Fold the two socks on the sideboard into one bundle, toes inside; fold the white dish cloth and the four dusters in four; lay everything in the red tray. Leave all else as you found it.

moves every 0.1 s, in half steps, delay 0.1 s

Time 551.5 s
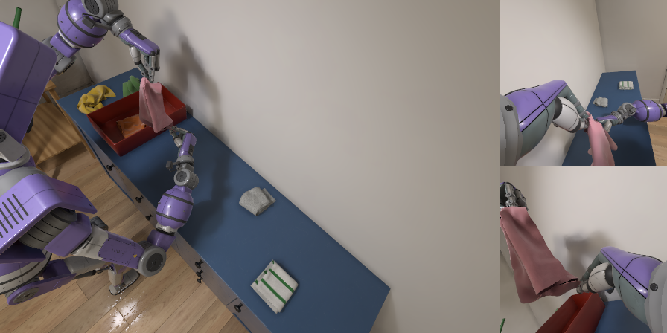C557 R462696413432519571561460569000t515541626i516554626m507545563r490543556e457721295 L447639416511593466402515509000t510461624i517448626m506455563r490457556e365649439

R524472500485514487500 L463502491490492505500
R524474500486514488500e546448484 L461502493489494506500
R524474500486514488500 L461502493491494508500
R524472500484514488500 L464504493492492506500
R523468501484514488500 L471510496490492505500
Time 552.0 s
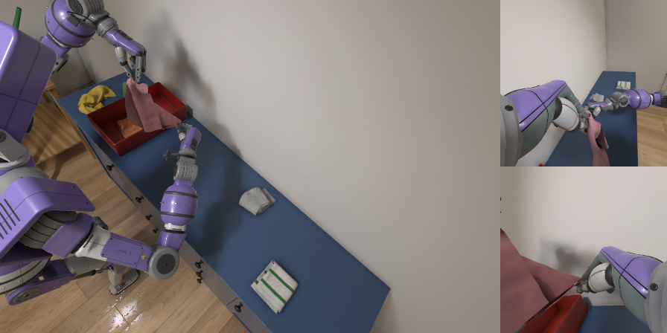C557 R469690413444536575565462566000t515541626i516554626m507545563r490543556e470707291 L437640414509591459400510501000t510461624i517448626m506455563r490457556e357651442

R519466503485514490500 L479514500489494504500
R517464504487512491500 L482516503489494504500
R519462503487512491500 L482516503489494504500
R516464503488512490500 L483516501489494504500
R516464503488512490500 L482516503490492502500
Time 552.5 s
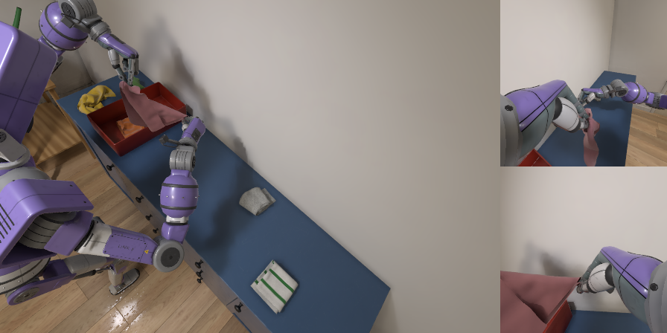C557 R475680414459552575569464563000t515541626i516554626m507545563r490543556e474703297 L430644413509586450400506493000t510461624i517449626m506455563r490457556e349657444

R517462502485514490500 L482516503490492502500
R516464503485514490500 L482516503489494504500
R517464504485512490500 L482518503489494504500
R517464504487512491500 L482516503489492504500
R516464503487512491500 L482516503489492504500
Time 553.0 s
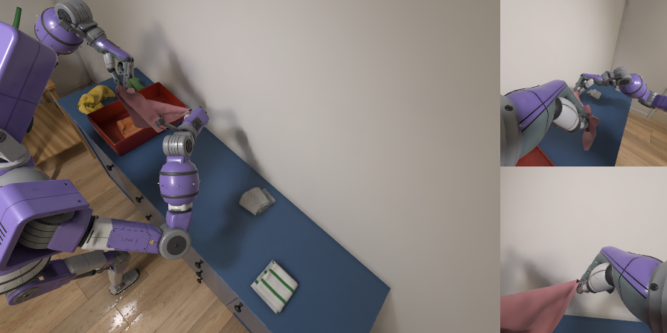C557 R480671414472564572573466559000t515541626i516555626m507545563r490543556e478696304 L426648414510582443401503486000t510461624i517449626m506455563r490457556e343661445

R514468502488512490500 L483514501492494503500
R509480502
R502494501 L498502499
hold
L500500500
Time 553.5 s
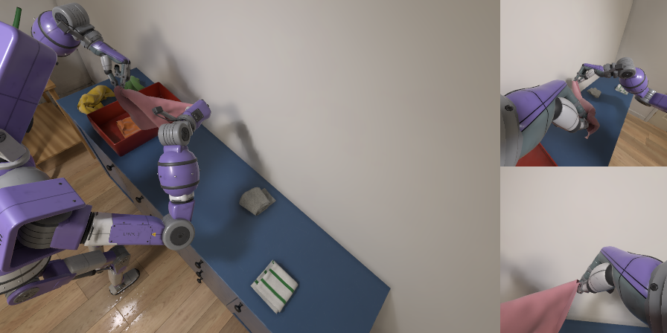C557 R482666415480570569575466556000t515541626i516555626m507545563r490543556e481690310 L423650414511579440402500482000t510461624i517449626m506455563r490457556e339663445

hold
R500500500 L499500502498500499500
L500500500
hold
hold
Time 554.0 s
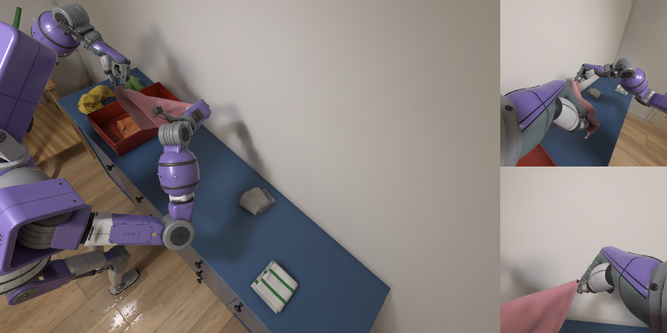C557 R482666415480570569575466556000t515541626i516555626m507545563r490543556e481690310 L423650414511579439402500482000t510461624i517449626m506455563r490457556e338663445

hold
hold
hold
hold
hold
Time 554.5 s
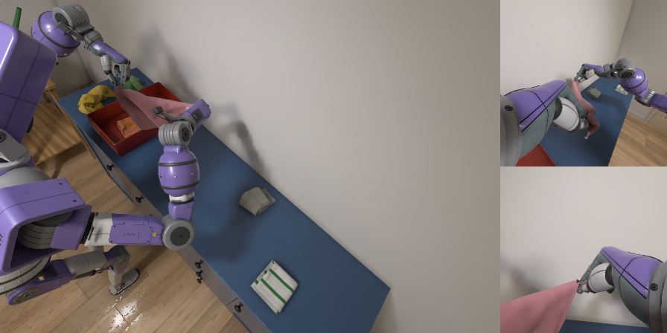C557 R482666415480570569575466556000t515541626i516555626m507545563r490543556e481690310 L423650414511579439402500482000t510461624i517449626m506455563r490457556e338663445

hold
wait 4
R502482501493504496500 L504512501496494499500
R504466501487508494500 L507524501493490499500
R503458503484510491500 L506530502491488498500
R504460501484510491500 L507530501490488496500
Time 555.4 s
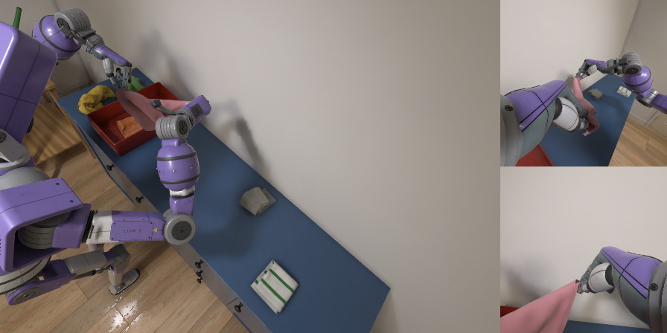C557 R483662415485574565576467556000t514541626i516555626m507545563r490543556e482686313 L424653414515576437403500477000t510461624i517449626m506455563r490457556e337665444

R504458501484510491500 L507528501493488496500
R504460501484510491500 L508528499493488496500
R504458501484510491500 L508530499491488498500e474514496
R506460502484510491500 L507530501491488498500
R503458503485510493500 L507528501490488496500
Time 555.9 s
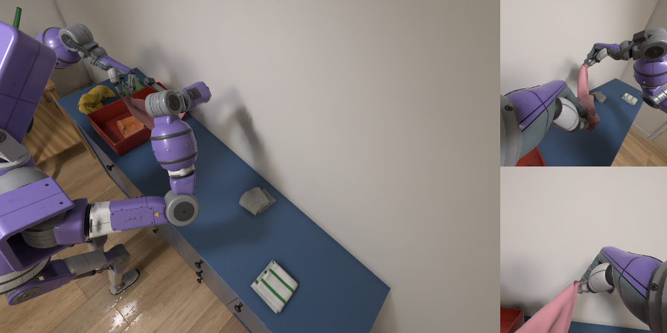C557 R485650415498585553579469553000t514541626i516555626m507545563r490543556e483670325 L427662414525570433406501465000t510461624i517449626m506455563r490457556e330672443

R503462503485508493500 L508528499490488496500
R502468501488506492500 L517528499493488496500
R500474500491506492500 L526528501493488496500
R497478500491504492500 L530528499491488495500
R497480500491504495500 L530526499491490495500
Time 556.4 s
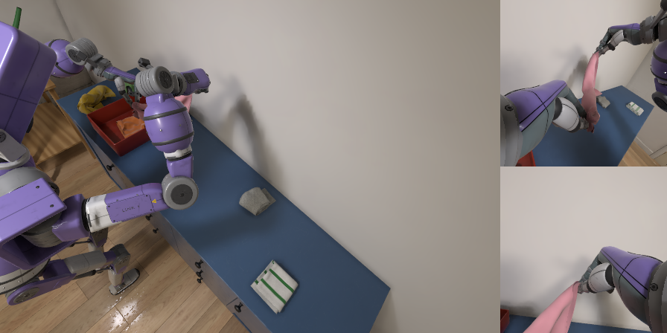C557 R486642415506590544580469552000t514541626i516555626m507545563r490543556e482661330 L432668414534564431410501456000t510461624i517449626m506455563r490457556e328676442

R497480500491504495500 L530526499493490496500
R497478500491502495500e495466509 L530528499493488496500
R498478499490502494500 L530528499491488495500
R498478499492504493500 L530526499491488495500
R497480500492504493500 L530528499491488495500
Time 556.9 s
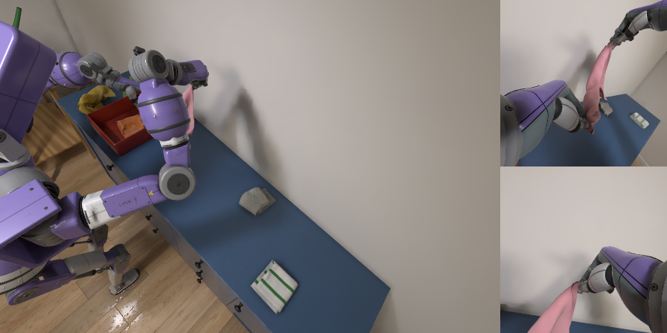C557 R485636414513593535580469552000t514541626i516555626m507545563r490543556e480651334 L441676413545556430416500446000t510461624i517449626m506455563r490457556e331683441

R497480500491504495500 L527526500493490496500
L516516500497494497500
R497496500498500499500
R500500500
hold
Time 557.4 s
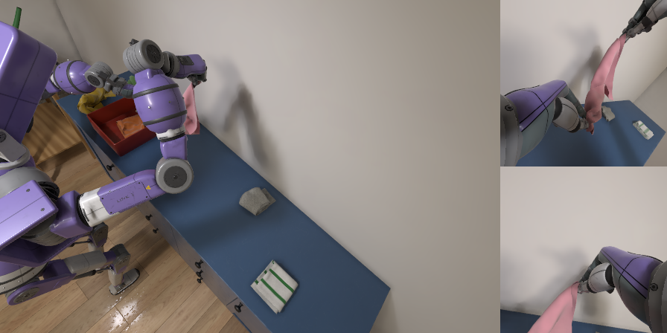C557 R485634414516594531580469552000t514541626i516555626m507545563r490543556e479648336 L445680413549553431418501442000t510461625i517449626m506455563r490457556e332686440

hold
L502500501500498500500
L502502501498498499500t507483494i503515494m500500502r500501502
Lt505503498i500495499m500501507r500502506
L502502501t504518500i497480500m500501507r500501507
